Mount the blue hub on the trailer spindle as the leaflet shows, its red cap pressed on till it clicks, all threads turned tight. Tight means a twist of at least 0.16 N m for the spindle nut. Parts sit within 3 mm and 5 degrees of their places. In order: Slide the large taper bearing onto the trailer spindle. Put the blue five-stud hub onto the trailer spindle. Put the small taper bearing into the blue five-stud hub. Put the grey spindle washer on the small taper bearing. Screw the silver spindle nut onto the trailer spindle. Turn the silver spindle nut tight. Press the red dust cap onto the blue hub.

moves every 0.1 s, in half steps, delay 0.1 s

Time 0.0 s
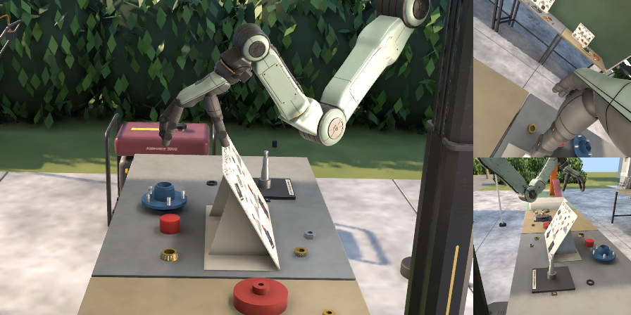C518 R478615626500600500400500502115t519487648i527625649m505626650r484626645e559615669

hold
R500494500
R500480500e500482500
R500464500e500464500
R500454500e500456500
R502450502e498454498
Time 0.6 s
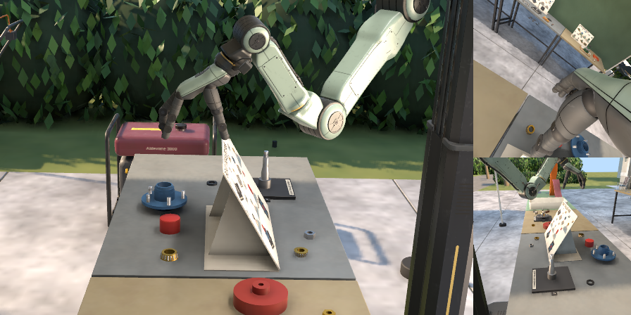C518 R478608626500600500400500502115t519487648i527625649m505626650r484626645e558609669

R500454502e498456498
R500460500e500460500
R500470500e504464502
R500484500e504476504
R500496500
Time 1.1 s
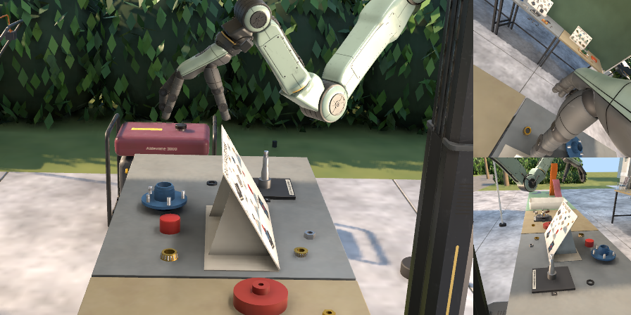C518 R478598626500600500400500502115t519487648i527625649m505626650r484626645e559598669

hold
hold
hold
hold
B501500496
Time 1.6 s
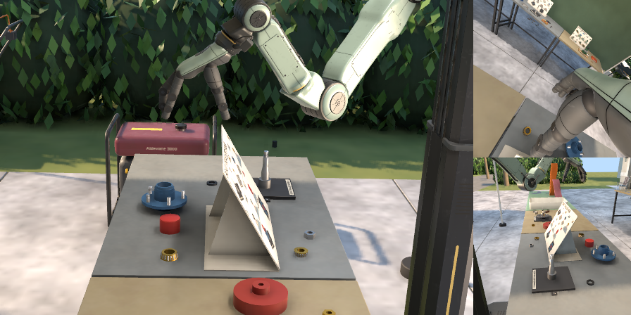C518 R478598626500600500400500502115t519487648i527625649m505626650r484626645e559599669

B504500489
B508500480
B511500470
R494502505 B514500462
B516499455
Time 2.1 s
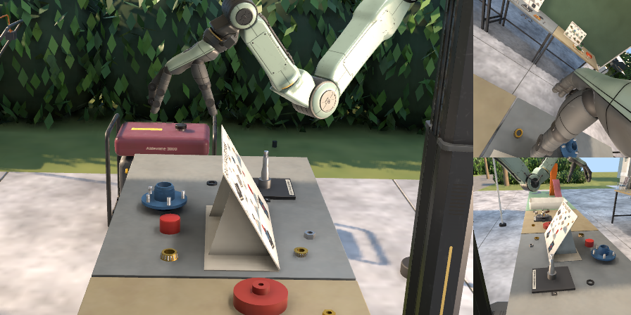C518 R467598640500600500401500511115t519487648i527625649m505626650r484626645e551599677

B519499448
R500498504 B521499444
B522499440
B523499437
B524498436
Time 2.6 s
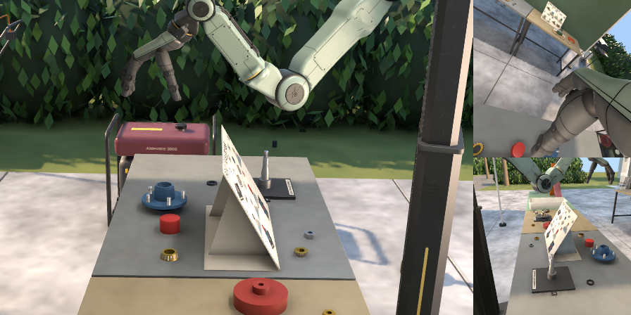C518 R443598681500600500405500533115t519487648i527625649m505626650r484626645e533599698

B523498436
R500500502 B523499439
B522499442
B520499444
B518499449
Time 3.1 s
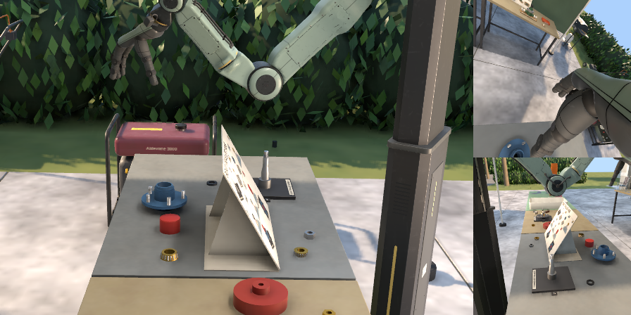C518 R428598728500600500416500554115t519487648i527625649m505626650r484626645e520598724

R502498498 B516499456
B514499464
B511499473
B507499481
R502500496 B503500490
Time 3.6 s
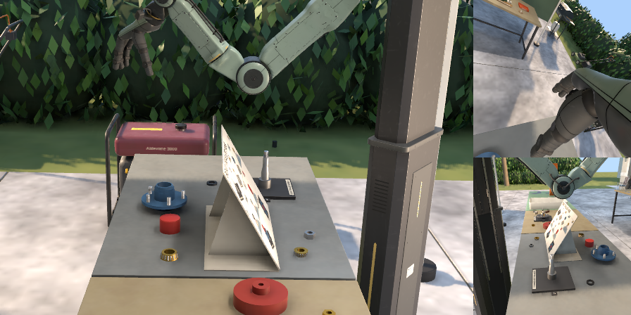C518 R425598755500600499423500564115t519487648i527625649m505626650r484626645e515598739

R501498494 B502500499
B502500508
B504500517
B506500526
R498502500 B509500534
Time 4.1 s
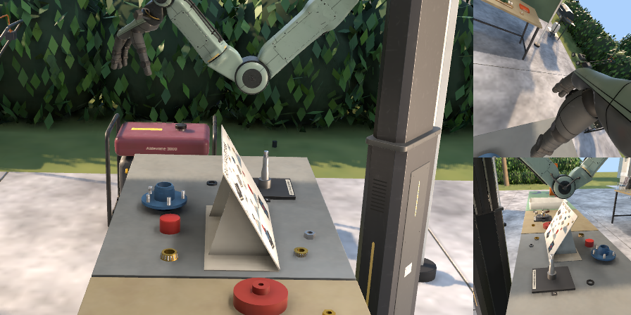C518 R423598748500600500421500561115t519487648i527625649m505626650r484626645e513598736

B511500542
R500500496 B512500549
B513500554
B515500559
B516501563
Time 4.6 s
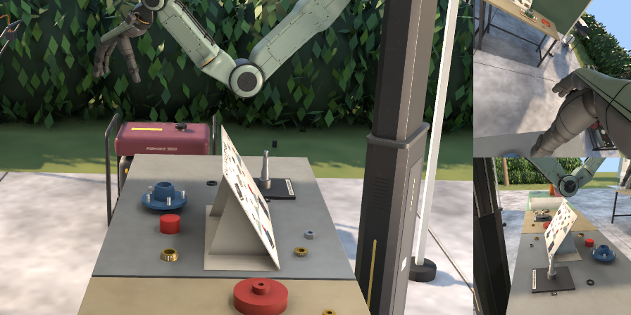C518 R416598718500600500411500545115t519487648i527625649m505626650r484626645e507598723

B517501565
B517501565
B517501565
B516501564
B515501561
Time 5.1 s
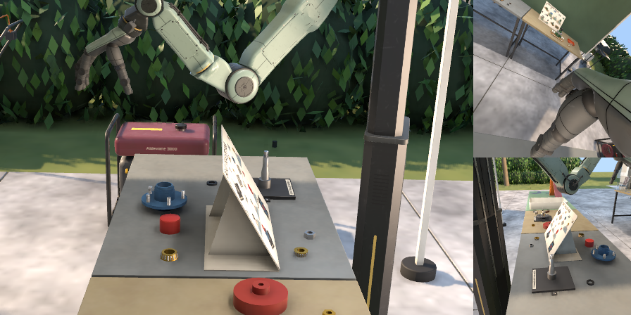C518 R416598678500600500402500522115t519487648i527625649m505626650r484626645e503598705

B515501558
B514501552
B512500546
B510500538
B508500531
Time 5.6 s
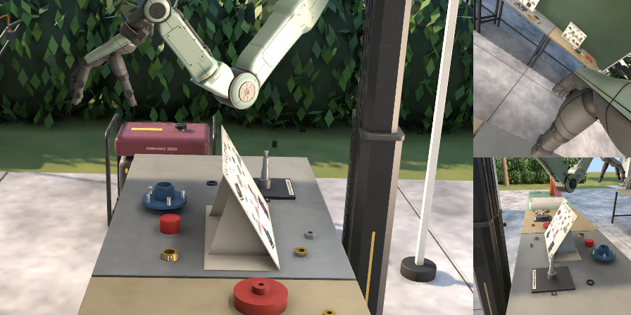C518 R422598647500600500400500503115t519487648i527625649m505626650r484626645e503598691

B506500523
R500500504 B504500515
R498500504
hold
R500498502
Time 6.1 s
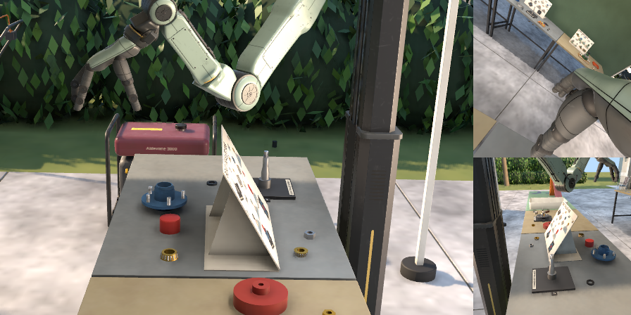C518 R425598640500600500400500498115t519487648i527625649m505626650r484626645e503598687

hold
hold
hold
R504508502498494504500t500502501i500498501m500498500r500498500
R510518503497486508500t500505501i500495501m500495500r500495500
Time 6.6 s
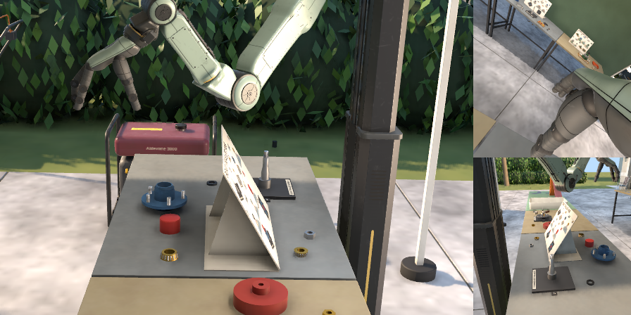C518 R425599640499600499400499496115t519488648i527625649m505625650r484626645e504600688

R517528507497478510500t500508501i500492501m500492500r500492500
R519534508495472514500t500509500i500491500m500490500r500490500
R521538506493470517500t500510500i500491500m500489500r500490500
R521538506495468514500t500510500i500490500m500489500r500490500
R521538506497466514500t500510500i500490500m500489500r500490500
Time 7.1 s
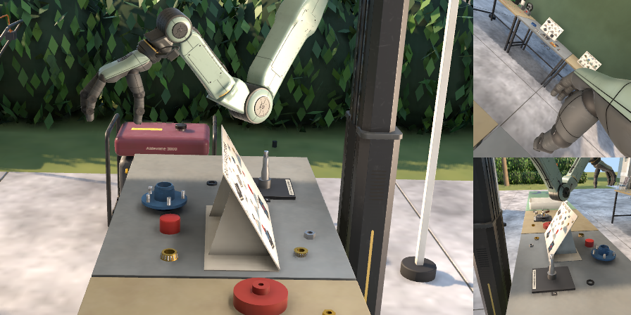C518 R430608642487599494406485470088t520502649i527610650m505610650r484611645e515612700

R519536506497466514500t500511500i500490500m500490500r500489500
R518534504497466512500t500503500i500501500m500499500r500495500
R516532505497466512500t500512500i500495500m500497500r500495500
R514530505499466512500t500501500i500498500m500497500r500498500
R512528505501466512500t500503500m500495500r500497500
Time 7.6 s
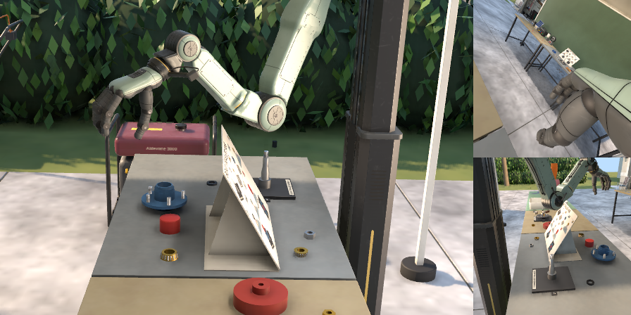C518 R434617643477596487423474442066t520516649i527600650m505601650r484600645e525620712

R512526505501466510500t500501500m500499500
R512526505503466508500t500512499i500494499m500498499
R510522503505464508500t500499500i500499500m500499500
R510520501505464508500t500499500i500499500
R508518501507466507500t500494500
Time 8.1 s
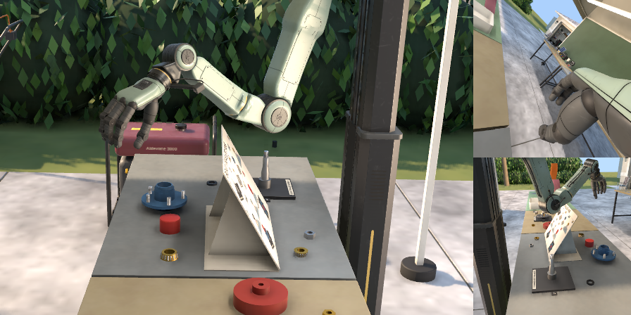C518 R437623643474595482450470419062t520517649i527598650m505598650r484598645e528622717

R508516501509466507500
R506514501509466507500
R506514501508466505500
R506512499508466505500
R504510500510466505500
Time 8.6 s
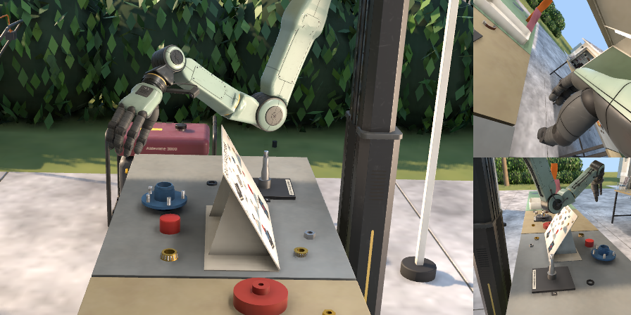C518 R439627643473594481481475405064t520515648i527598650m505598650r484598645e524620718

R504510500511466507500
R506510499509466507500
R506512501508466505500
R506512501510466505500
R506512499510464505500
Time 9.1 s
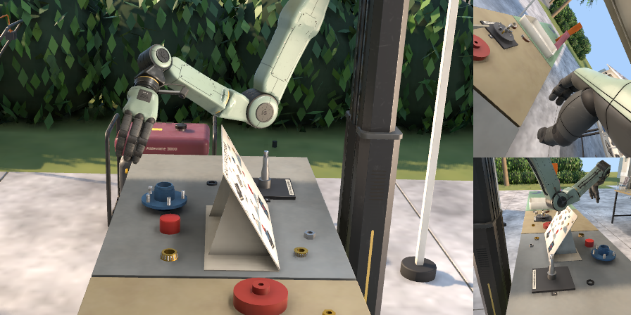C518 R441630643473594481515484402064t520515648i527598650m505598650r484598645e517617716

R508516499510464505500
R510518499510466503500
R512522499510466501500
R512524499510466501500
R516530499510466501500
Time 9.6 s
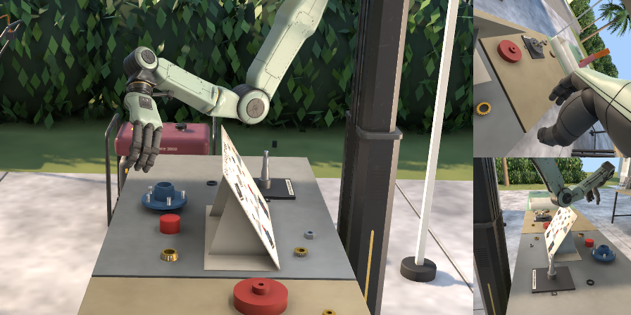C518 R444636643476595481548495412064t520515648i527598650m505598650r484598645e511614712

R518536498512466499500
R522544498512468497500
R528554496513470493500
R532564495515472489500
R536572495517476486500
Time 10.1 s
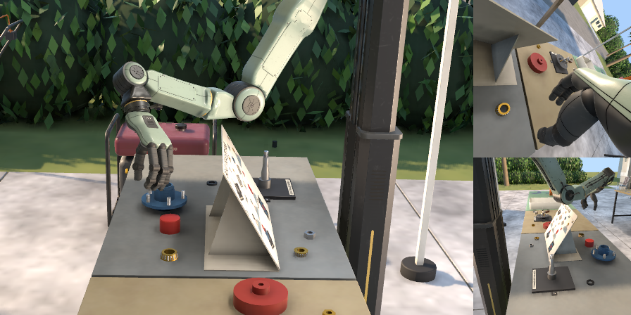C518 R451650643486598487572501431064t520515648i527598650m505598650r484598645e507610707

R538580493517478486500
R530586495515480489500
R524590496511482491500
R514582499507488493500
R506572499506492495500
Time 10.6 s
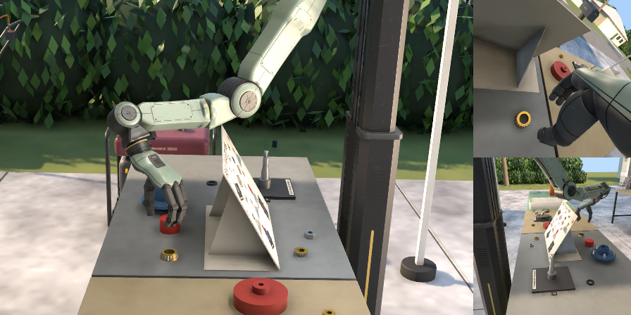C518 R459674642498600498583500445064t520515648i527598650m505598650r484598645e504606701

R500566500504494498500
R500554500502496498500
R500540500
R500522500500498500500
hold
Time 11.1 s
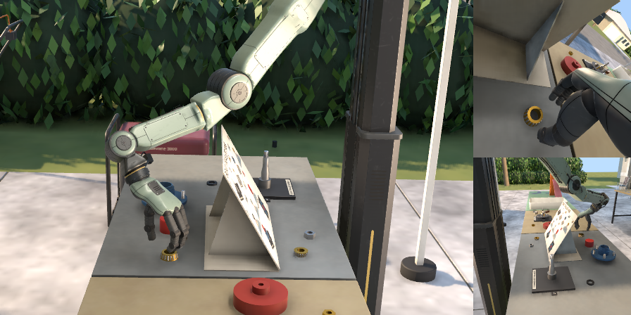C518 R459687642501600500586500448064t520515648i527598650m505598650r484598645e498599696

hold
hold
R500500500
R500502500
R500506504500502500500
